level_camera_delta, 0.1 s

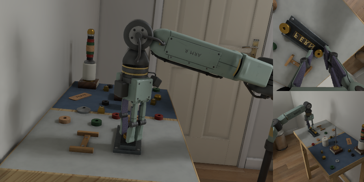R 9 303 656, 0 100 0, 61 0 -79, 34. Base. Camera 1219, 3 28 96, 100 -9 0

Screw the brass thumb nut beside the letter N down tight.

R500499500500443500500 B500500500
